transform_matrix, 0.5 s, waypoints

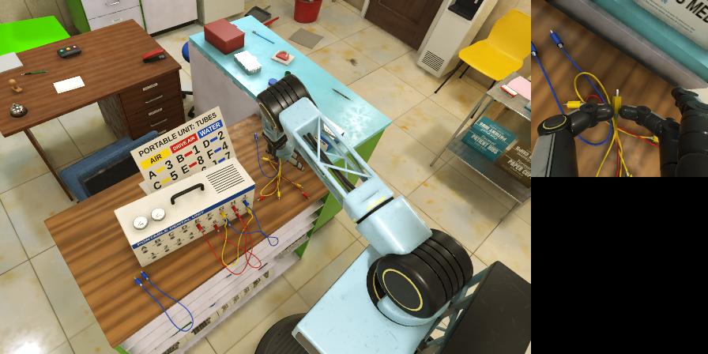R 728 -417 72, 5 -42 -90, -91 -39 13, 6, tips 0 -20 159, 30 94 176, 0 9 161, -30 95 176. Base. Camera 147 449 1303, 36 -47 -80, -70 -71 9
matrix: 0.412 -0.910 0.053 0.728 -0.816 -0.394 -0.423 -0.417 0.406 0.131 -0.904 0.072; gripper: 0.006; thumb: 0.000 -0.020 0.159; index: 0.030 0.094 0.176; middle: 0.000 0.009 0.161; ring: -0.030 0.095 0.176
base: 0.000 0.000 0.000

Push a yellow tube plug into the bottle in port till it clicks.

matrix: 0.607 -0.787 0.110 0.687 -0.725 -0.605 -0.329 -0.327 0.325 0.120 -0.938 0.223; gripper: 0.000; thumb: 0.000 -0.013 0.155; middle: 0.000 -0.001 0.155
